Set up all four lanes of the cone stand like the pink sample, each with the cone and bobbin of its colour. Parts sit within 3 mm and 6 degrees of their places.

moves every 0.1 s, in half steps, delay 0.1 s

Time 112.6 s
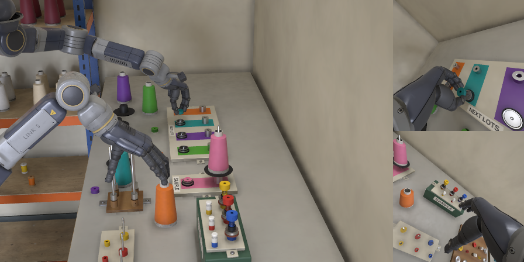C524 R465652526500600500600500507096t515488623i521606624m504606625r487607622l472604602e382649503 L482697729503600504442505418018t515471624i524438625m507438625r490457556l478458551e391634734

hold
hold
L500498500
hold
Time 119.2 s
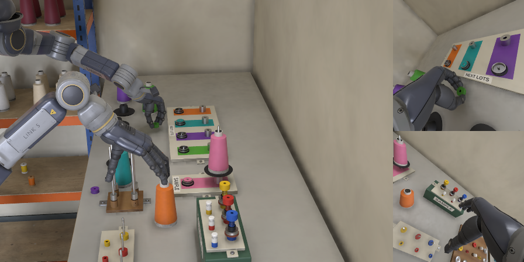C524 R465652526500600500600500507096t515488623i521606624m504606625r487607622l472604602e382649503 L461704718502600504440504420018t515469624i523436625m506436625r490459558l478460552e379640738

L543466424500518500500e560484477
L546470421500518500500t500491497r499499499l500499499e564488469
L544478420500518500500e563492463
L545490418498516499500e561494459
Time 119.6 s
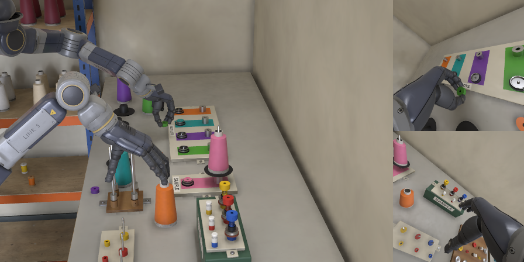C524 R465652526500600500600500507096t515488623i521606624m504606625r487607622l472604602e382649503 L470697701502600504430504428018t515469624i523436625m506436625r490458557l478459551e392636733

L545500418498518499500
L544506420498518499500
L539508429500514500500
L531506443501512498500e540500457
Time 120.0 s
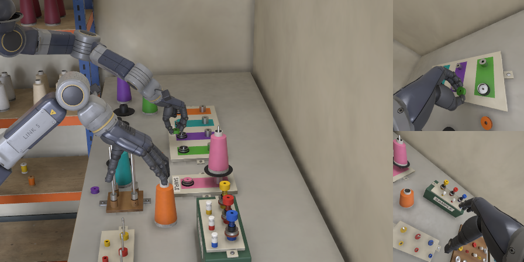C524 R465652526500600500600500507096t515488623i521606624m504606625r487607622l472604602e382649503 L482697681502600503421504439018t515469623i523436625m506436625r490458556l478458551e407637720

L518504465500508497500
L507502485498504499500
hold
hold
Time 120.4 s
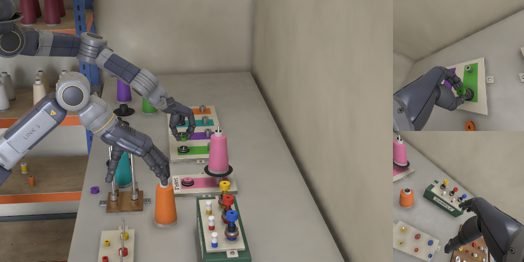C524 R465652526500600500600500507096t515488623i521606624m504606625r487607622l472604602e382649503 L486698674503600503418504443018t515469623i523436625m506436625r490458556l478458551e410636716

hold
hold
hold
L499504502
L497512503
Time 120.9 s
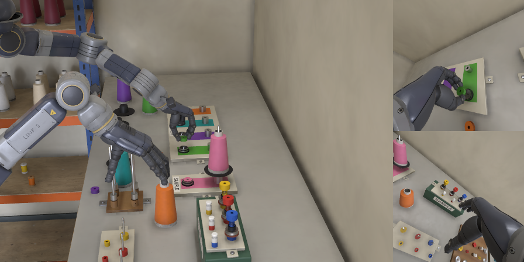C524 R465652526500600500600500507096t515488623i521606624m504606625r487607622l472604602e382649503 L486698674503600503418504443018t515469623i523436625m506436625r490458556l478458551e410636717

L497520503
L497522503
L499520502
L499516502
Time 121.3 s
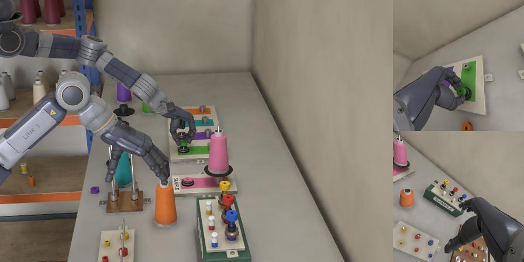C524 R465652526500600500600500507096t515488623i521606624m504606625r487607622l472604602e382649503 L486702674503600502418504443018t515469623i523436625m506436625r490458556l478458551e409639716

L497510500
L497506500
hold
hold
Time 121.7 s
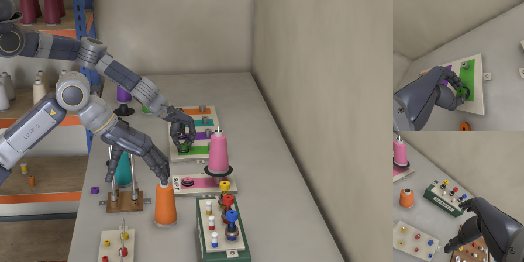C524 R465652526500600500600500507096t515488623i521606624m504606625r487607622l472604602e382649503 L486705674503600503418504443018t515469623i523436625m506436625r490458556l478458551e409640715

hold
Lt500495499i500502499m500502499
L499500502t500499500i500501500m500501500
Lt500502500i500498500m500499500
Lt500503500i500497500m500497500
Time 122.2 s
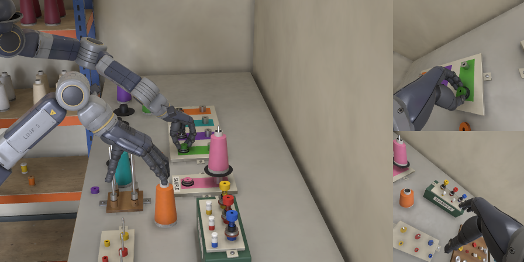C524 R465652526500600500600500507096t515488623i521606624m504606625r487607622l472604602e382649503 L486705674503600503418504443020t515470624i523435625m506436625r490458556l478458551e409640715

Li500497500m500497500
L496496502t500499500i499500500m500499500
L496484502t500504500i500497500m500496500r500502503l500501501e503488503
L493468499t500505500m500496500r500502506l501502505e502480507
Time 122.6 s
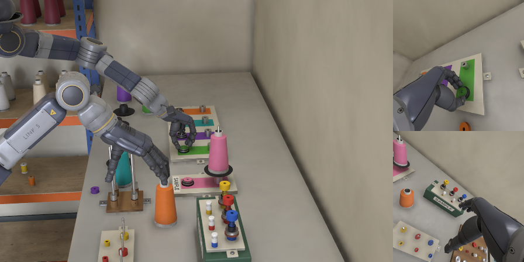C524 R465652526500600500600500507096t515488623i521606624m504606625r487607622l472604602e382649503 L486704674503600502418504443024t515472624i523433625m506433625r490458556l478458551e409640715

L477456494501506498500i501497500l501502504e496480515
L456450485500512500500l501501506e487480526
L432452476500516500500r500500502e480482531
L414458469500520500500r500500502l500501504e475488531
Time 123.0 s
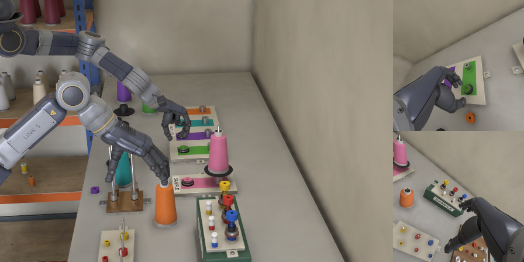C524 R465652526500600500600500507096t515488623i521606624m504606625r487607622l472604602e382649503 L479694672504600502414505449033t514477624i524429625m506429625r490460562l479460557e408636719

L407460466500524500500r500500502l500500502e473490530
L406462463499524502500i500499500r500500502e478490524
L406466460499524502500r500500502e485490516
L407470456500524500500l501500500e494490508
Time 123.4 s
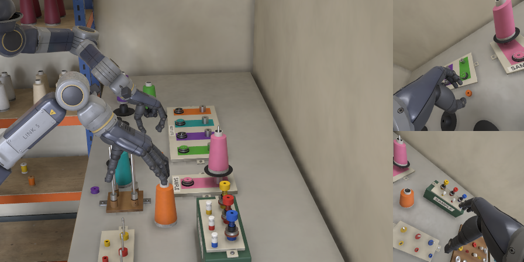C524 R465652526500600500600500507096t515488623i521606624m504606625r487607622l472604602e382649503 L459686664505600502407505464033t514477624i524429625m506429625r490460565l478461559e402633726

L412480447500524500500e508496493
L415490436500524503500e523504478
L419496429500524503500e535510464
L418498426499524502500e542512451
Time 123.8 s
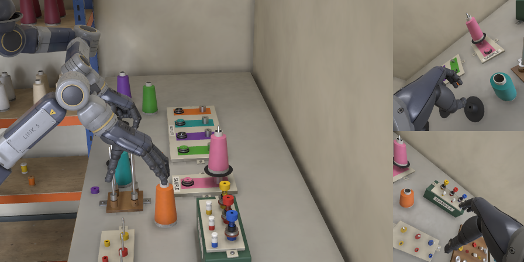C524 R465652526500600500600500507096t515488623i521606624m504606625r487607622l472604602e382649503 L440682651505600501402505482033t514477624i524429625m506429625r490460566l479461560e403632725

L418500426500524500500
L420502427500524500500
L427504428499524502500
L440512431499524502500e536516421
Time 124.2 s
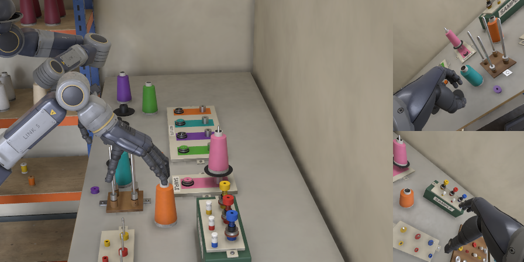C524 R465652526500600500600500507096t515488623i521606624m504606625r487607622l472604602e382649503 L422682634505600500400505501033t514477624i524429625m506429625r490460566l479461560e413636712

L472532436500524500500
L502552443500524500500
L523560452500522500500
L530556463499518502500e501502496
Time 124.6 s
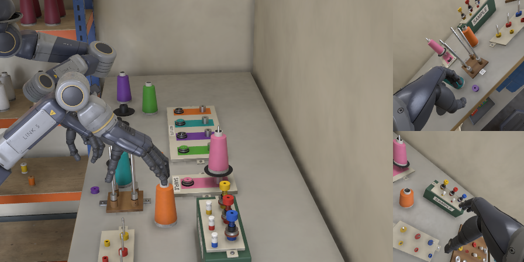C524 R465652526500600500600500507096t515488623i521606624m504606625r487607622l472604602e382649503 L419691620505600500402504519033t514477624i524429625m506429625r490460566l479461560e419640698

L523538478499512502500
L512518489498506499500
L503506497
hold
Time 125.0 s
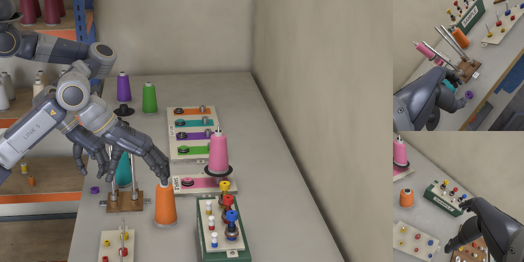C524 R465652526500600500600500507096t515488623i521606624m504606625r487607622l472604602e382649503 L423698615504600499404504527033t514477624i524429625m506429625r490460566l479461560e419641697

hold
hold
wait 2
L499508502
L499520502
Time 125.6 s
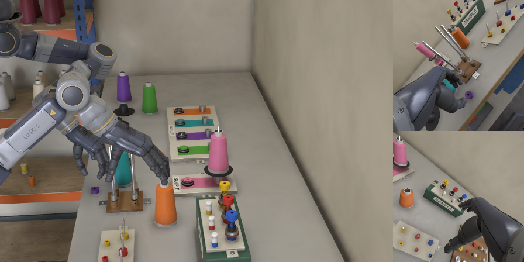C524 R465652526500600500600500507096t515488623i521606624m504606625r487607622l472604602e382649503 L423698615504600499404504527033t514477624i524429625m506429625r490460566l479461560e419641697

L500532503
L499538504
L497536503e496510499
L497528500e498506499
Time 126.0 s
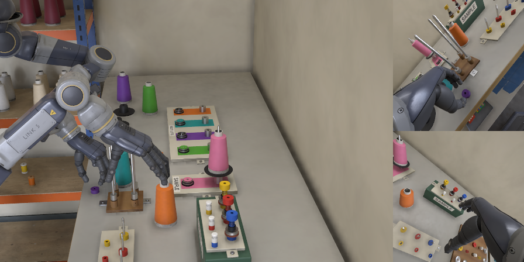C524 R465652526500600500600500507096t515488623i521606624m504606625r487607622l472604602e382649503 L423705615504600499404504526033t514477624i524429625m506429625r490460566l479461560e418644698

L499520502e497506500
L499514502t501497500i500503500m501504500e499504502
L499508502t501490500i500511500m501510500
Lm500507500
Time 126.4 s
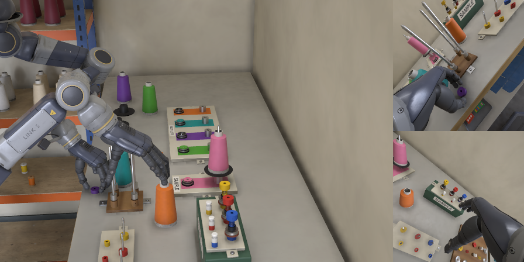C524 R465652526500600500600500507096t515488623i521606624m504606625r487607622l472604602e382649503 L423710615504600499404504526032t515476624i524429625m506430625r490460566l479461560e417645697

Lt500497500i499500500m500501499
Lt501494498i499500499m499502498r500500498l500500498
Lt501491497i499502499m500504498r500500497
Li500504499l501500497
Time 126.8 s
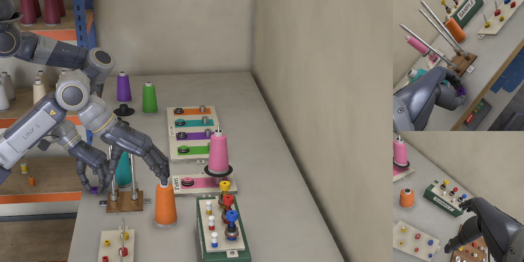C524 R465652526500600500600500507096t515488623i521606624m504606625r487607622l472604602e382649503 L423710615504600499404504526021t515470624i523434625m506435625r490460565l479461559e417645697

Li500505499m500505499r500500497
Lt500493499r500500497l501499498
Li499505499l500500498
L497488503t500492498m500505498r500499497l500500498
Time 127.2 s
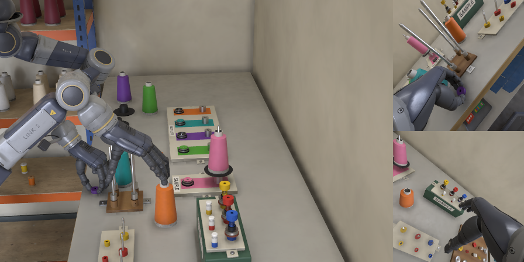C524 R465652526500600500600500507096t515488623i521606624m504606625r487607622l472604602e382649503 L423710615504600499404504526019t516469623i524436625m506436625r490460561l479460556e417645697

L497474503
L499454502t500490498i499505499m500506499r500499497l500499498
L499434502e512472502
L499416502e516462500
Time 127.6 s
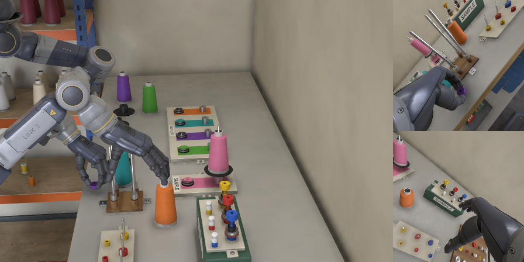C524 R465652526500600500600500507096t515488623i521606624m504606625r487607622l472604602e382649503 L423705615504600499404504527018t515469624i524436625m506437625r490459558l479460554e418644698

L499406502t500490497r500499499l500499498e516460500
L502406507e512460504
L507414516e506460515
L522440536r500499499e489466548
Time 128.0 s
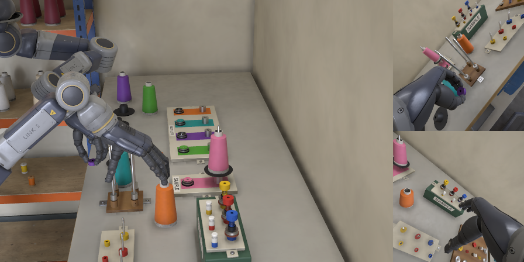C524 R465652526500600500600500507096t515488623i521606624m504606625r487607622l472604602e382649503 L424685616504600499404505526018t515469624i523436625m506437626r490458557l478459551e421635698

L537466559e468472577
L549484576e448480597
L556496584e434484601
L557500585e427482593
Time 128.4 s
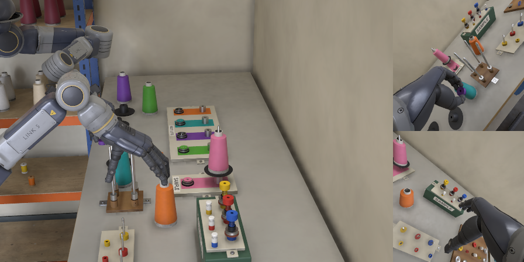C524 R465652526500600500600500507096t515488623i521606624m504606625r487607622l472604602e382649503 L432676627504600499404504527018t515469624i523436625m506437626r490457556l478459551e415629713

L557500585e426482579
L556500586e426484566
L556500586e432486553
L557500585e440484542
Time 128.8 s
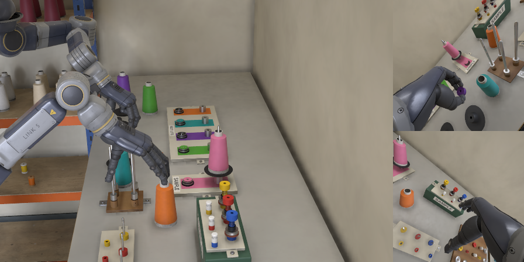C524 R465652526500600500600500507096t515488623i521606624m504606625r487607622l472604602e382649503 L445676646504600499404504527018t515469624i523436625m506437626r490457556l478459551e398625731

L557498585e449486531
L557500585e456488526
L556502584e469486516
L554512582e476496511
